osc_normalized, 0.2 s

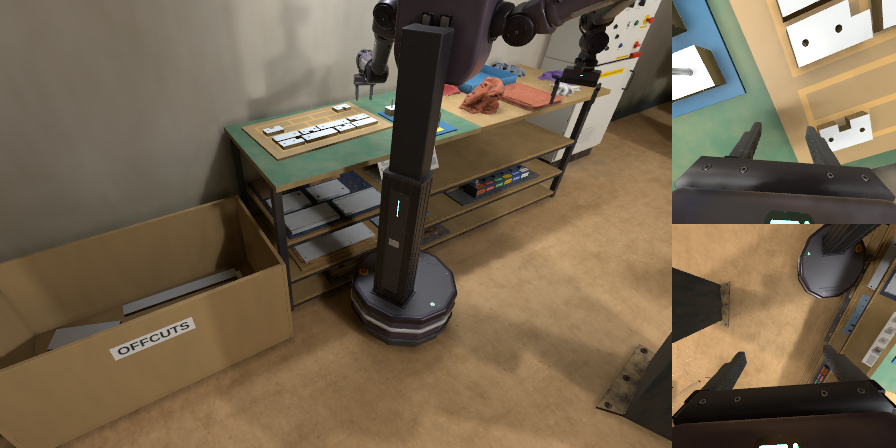R 301 -412 1137, 0 0 -100, 0 100 0, 110. L 471 555 920, 0 0 -100, -67 74 0, 63. Base. Camera -1300 -498 1635, 65 46 -61, 57 -82 0

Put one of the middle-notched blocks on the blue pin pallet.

[0.000, 0.000, 0.000, 0.000, 0.000, 0.000, -1.00, -0.085, 0.178, -0.055, -0.002, 0.003, -0.522, -0.15, 0.000, 0.000, 0.000]
